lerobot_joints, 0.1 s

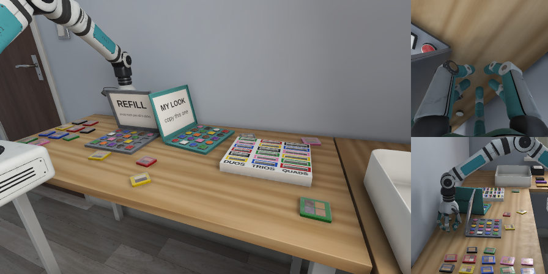R joints -9 44 78 0 57 31, 694 98 47, 1 0 -100, 93 -37 1, 40, tips 0 -28 146, 26 -8 147, 16 22 147, -16 23 147, -26 -9 147. Torso joints 531. Base. Camera -115 -586 333, 86 33 -38, 34 -94 -4
{"j1.pos": -8.7, "j2.pos": 44.2, "j3.pos": 78.1, "j4.pos": 0.0, "j5.pos": 56.8, "j6.pos": 30.6, "grip.pos": 25, "thumb_x.pos": 0.0, "thumb_y.pos": -28.2, "thumb_z.pos": 146.4, "index_x.pos": 26.4, "index_y.pos": -8.4, "index_z.pos": 146.5, "middle_x.pos": 16.2, "middle_y.pos": 22.0, "middle_z.pos": 146.5, "ring_x.pos": -16.3, "ring_y.pos": 22.7, "ring_z.pos": 146.5, "little_x.pos": -26.5, "little_y.pos": -8.8, "little_z.pos": 146.7, "t1.pos": 531.4, "forward.pos": 0.0, "left.pos": 0.0, "turn_left.pos": 0.0}

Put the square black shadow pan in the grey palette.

{"j1.pos": -3.3, "j2.pos": 43.8, "j3.pos": 78.9, "j4.pos": 0.0, "j5.pos": 56.5, "j6.pos": 28.2, "grip.pos": 25, "thumb_x.pos": 0.0, "thumb_y.pos": -28.7, "thumb_z.pos": 146.3, "index_x.pos": 26.6, "index_y.pos": -8.3, "index_z.pos": 146.5, "middle_x.pos": 16.3, "middle_y.pos": 22.3, "middle_z.pos": 146.6, "ring_x.pos": -16.4, "ring_y.pos": 22.8, "ring_z.pos": 146.5, "little_x.pos": -26.4, "little_y.pos": -8.7, "little_z.pos": 146.8, "t1.pos": 531.4, "forward.pos": 0.1, "left.pos": 0.0, "turn_left.pos": 0.0}
